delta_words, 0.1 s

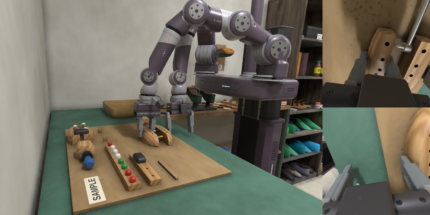R 88 266 844, 8 98 -16, -92 1 -40, 94. L -53 260 785, -4 100 -1, 91 4 40, 37. Base. Camera 298, 1 19 98, 100 -3 0

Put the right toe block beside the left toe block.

R right 0 tipaway 0 L right 6 down 1 away 2 tipaway 0 close 37 B500500500
